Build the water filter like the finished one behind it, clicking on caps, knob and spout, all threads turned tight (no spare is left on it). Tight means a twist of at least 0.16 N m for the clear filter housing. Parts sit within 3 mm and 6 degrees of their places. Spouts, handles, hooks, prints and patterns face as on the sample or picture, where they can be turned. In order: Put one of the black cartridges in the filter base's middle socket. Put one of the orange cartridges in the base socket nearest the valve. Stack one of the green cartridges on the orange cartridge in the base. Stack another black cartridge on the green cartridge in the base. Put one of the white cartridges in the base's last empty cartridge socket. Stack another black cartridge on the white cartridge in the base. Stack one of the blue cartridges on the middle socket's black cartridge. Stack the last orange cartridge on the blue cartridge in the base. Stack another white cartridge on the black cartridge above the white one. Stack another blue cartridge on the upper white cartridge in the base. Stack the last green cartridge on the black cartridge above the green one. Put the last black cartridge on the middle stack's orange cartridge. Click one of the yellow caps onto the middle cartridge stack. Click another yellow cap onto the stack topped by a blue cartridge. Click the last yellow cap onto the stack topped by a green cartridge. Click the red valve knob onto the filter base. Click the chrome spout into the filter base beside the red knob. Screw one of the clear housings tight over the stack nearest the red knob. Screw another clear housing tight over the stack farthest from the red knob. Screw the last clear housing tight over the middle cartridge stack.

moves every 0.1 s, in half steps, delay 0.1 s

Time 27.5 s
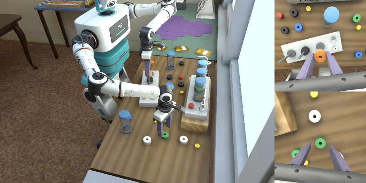C542 R519728424499600501434500425064e446644428 L503696510500600500480500402041e540621575

hold
R500500500498500499500
hold
hold
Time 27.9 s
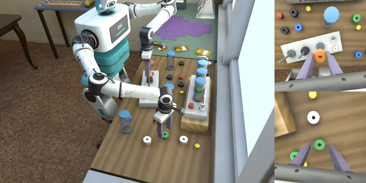C542 R520729423500600500434500425064e446644429 L503696510500600500480500402041e540621575

R502502501 L500506500
R501504503 L501516498
R501508503 L501530498
R501512503 L500544500
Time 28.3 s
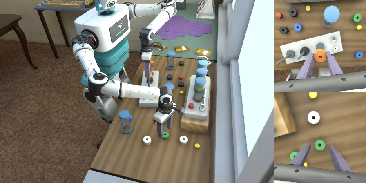C542 R520729424500600500434500425064e446645429 L503699510500600500480500402041e541622575

R501516503 L500560500
R502518501 L500572500
R500516500 L500574500
R500516500 L500566500
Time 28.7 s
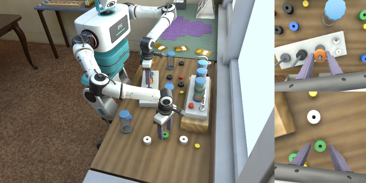C542 R520733424500600500434500425064e447646429 L503713510500600500480500402041e541629573

R500516500 L500552500
R500516500500500500460 L500538500500500500517
R500512500500500500460 L500522500
R500508500500500500460 L498510499
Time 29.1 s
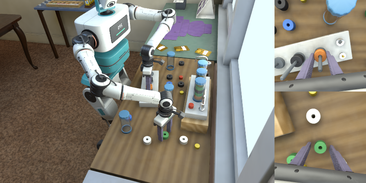C542 R520736424500600500434500425064e448648430 L503723510500600501480501402041e540635572

hold
R500500500500500500460
R500500500500500500490
R500500500500500500490
R500500500500500500490
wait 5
R500490500 L500490500
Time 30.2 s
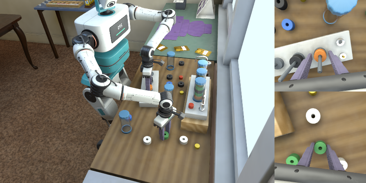C542 R520737424500600500434500425041e448648430 L503724510500600500480500402058e540636572

R501476503 L504478502
R498458517e489472492 L518466505
R494444533 L536462513500500500506e513472530
R489438558 L566474522e521476550
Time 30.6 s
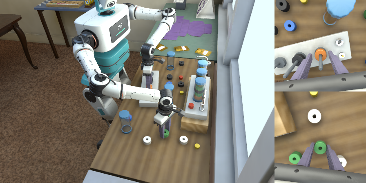C542 R520732425500600500434500425041e447645429 L505720510500600500480500402058e541634573

R486438577 L587492529
R484442585502500501500 L595508531
R484444589 L594516532
R483446591 L594522532
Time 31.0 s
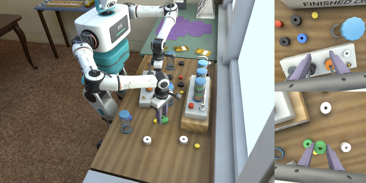C542 R517719440501600499434500425041e443639427 L522717516500600500480500402064e546631585

R484444589 L595526531
R484444589 L595528531
R483448591 L590528531
R482450593 L579528527
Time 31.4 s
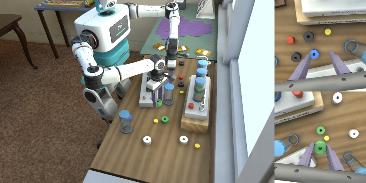C542 R513706460500600499434500425041e445634427 L543722523499600500480500402064e548635595

R482456593 L564526521
R482464597 L543520514
R483474600e548476528 L523514508
R482484601 L510508503
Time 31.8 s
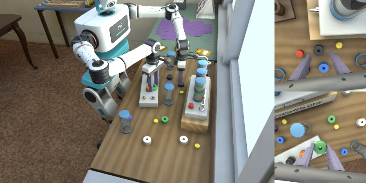C542 R509697481500600499434500425041e452630431 L557728528499600500480500402064e548638599

R480492600
R483500591
R487506575
R491508550
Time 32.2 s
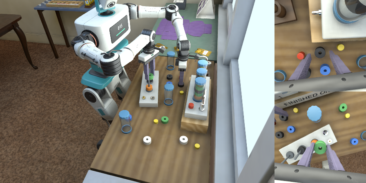C542 R505695502500600499434499425041e464627439 L558729528500600500480500402064e548639599

R494510528
R498506512
hold
R500500500
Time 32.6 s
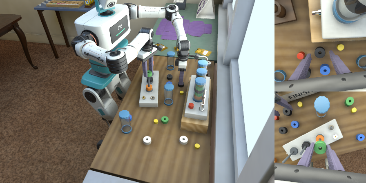C542 R503696510500600500434500425041e469627443 L558729528500600500480500402064e548639599

hold
hold
R501508498 L500504500
R502518501 L502508501
R502536501 L502514501
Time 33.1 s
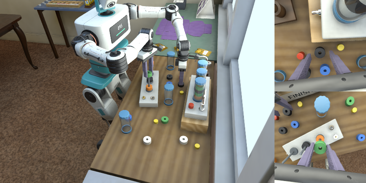C542 R503698510500600500434500425041e469628443 L558729528500600500480500402064e548639599

R500554500 L500516500
R500566500 L500520500
R498570499 L500522500
R498560499 L500522500
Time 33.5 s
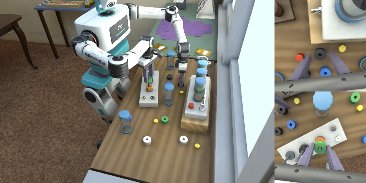C542 R503710510500600500434500425041e469634443 L558733528500600500480500402064e548641598

R500544500500500500517 L500518500500500500460
R500526500 L500512500500500500460
R500512500 L500508500500500500460
hold
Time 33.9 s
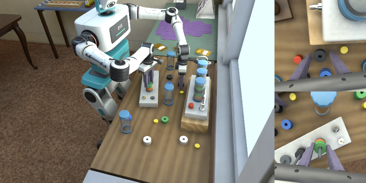C542 R503718510500600500434500425049e470639443 L558737528500600500480500402064e548643598

R500500500 L500502500500500500460
L500500500500500500460
hold
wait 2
R500488500
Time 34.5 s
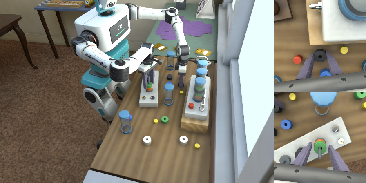C542 R503719510500600500434500425058e470640443 L558737528500600500480500402041e548643598

R501474498
R503454486498502499500 L500490500
R505440469498504499506 L498476499e502480501
R514448437497504496500 L488458496
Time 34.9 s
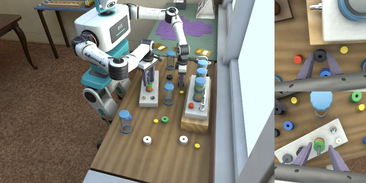C542 R504711508501600499433500425058e469636442 L558736528500600500480500402041e548643598

R520464408497504496500 L477446492
R520482395497504496500e437486457 L465442488
R522494392496504495500e440492463 L457442486
R523500390495506497500e449494472 L451446485
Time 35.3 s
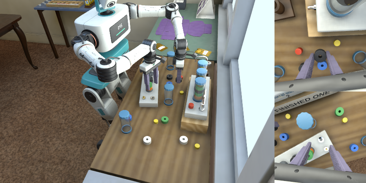C542 R508704488503600498431501428064e458631434 L552724526500600500480500402041e548636598

R523502390496506498500 L448448483
R525500391495504497500 L448450483
R525500391496504495500 L449450481
R527506394496506495500 L448450483
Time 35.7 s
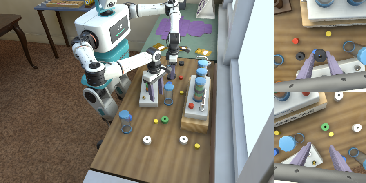C542 R514704464505600495429500430064e447631428 L541712523500600500480500402041e548630596

R534512395495506497500 L448450483
R541520399495504497500 L448452483
R549528406496504495500 L444456481
R556538412496504495500 L441460479
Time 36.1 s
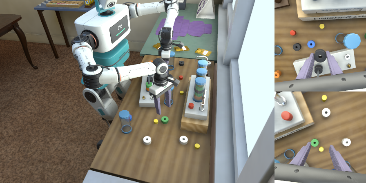C542 R522708441507599492426500433064e444633427 L529701519500600500480500402041e547624592

R563544418493504496500 L439466478
R566548424493506496500 L436476479
R565552430494506494500 L434484478e484480462
R557554440496504495500 L434494478
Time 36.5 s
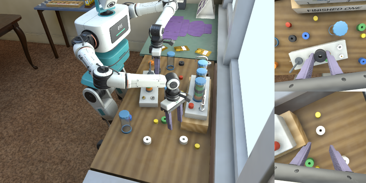C542 R535717423509599489423500436064e453638431 L516695514500600500480500402041e544620584

R546550452496502495500 L438502480
R531540471496502495500 L454508484
R516528488 L473510490
R505516498 L488508496
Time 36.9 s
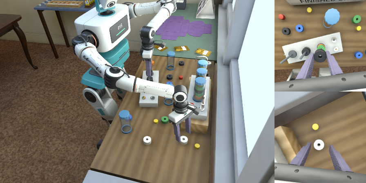C542 R543727414511599487422500437064e463645438 L504695510500600501480501402041e540618575

hold
hold
R502500501
hold
hold
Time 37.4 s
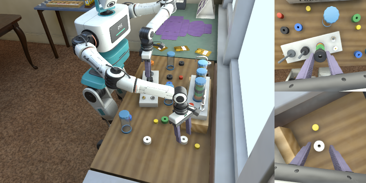C542 R543728414511598486422500437064e464646439 L503696510500600500480500402041e540618575

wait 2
R502502501 L500506500
R501506503 L500514500
R501512503 L500526500
R501518503 L500538500
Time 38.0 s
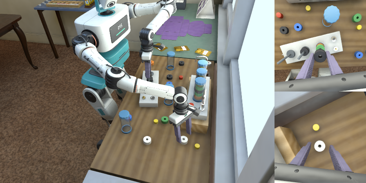C542 R544729414511598487422500437064e464646439 L503698510500600500480500402041e540619574

R502522501 L500548500
R502522501 L500552500
R500520500 L500544500
R499518502500500500460 L500534500500500500517
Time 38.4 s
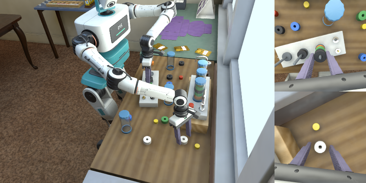C542 R544734415511598487422500437064e465648440 L503709510500600501480500402041e540624573

R500514500500500500460 L500520500
R500508500500500500460 L500510500
R500504500500500500460 L500504500
R500502500500500500490
